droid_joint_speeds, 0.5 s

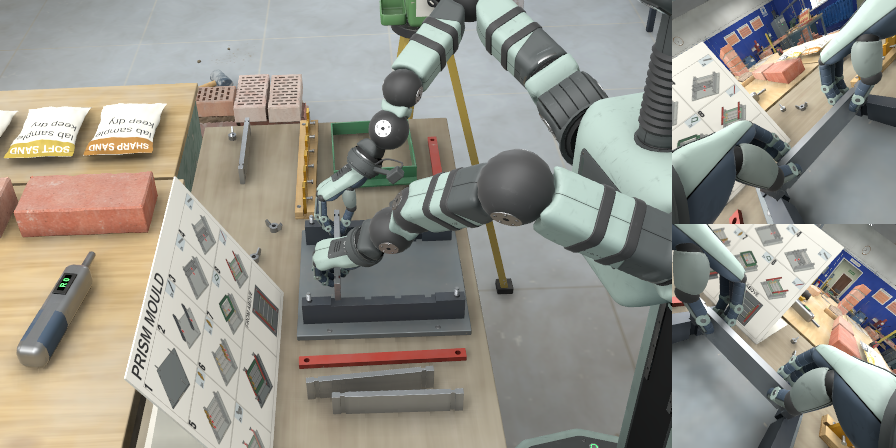R joints 149 65 17 127 30 19 -34, 470 -285 77, 8 24 -97, 99 -10 5, 4, tips 13 30 104, 18 48 104, 3 46 105, -10 45 102. L joints 123 -12 46 91 17 9 2, 496 -172 77, -7 -31 -95, -91 40 -6, 4, tips 14 -30 104, 18 -47 105, 4 -46 105, -10 -42 102. Torso joints 722. Base. Camera 690 915 1065, -14 -77 -63, -97 22 -5

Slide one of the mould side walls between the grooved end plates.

[-0.03, -0.01, 0.01, 0.01, -0.02, 0.02, 0.01, 1.00, 0.000, 0.000, 0.000, 0.000, 0.002, 0.003, 0.000, 0.000, 0.000, 0.000, 0.000, 0.000, -0.03, 0.03, 0.01, 0.01, 0.01, 0.02, -0.03, 1.00, -0.003, 0.001, 0.000, 0.000, 0.000, 0.000, 0.000, 0.000, 0.000, 0.000, 0.000, 0.000, 0.000, 0.000, 0.000, 0.000]
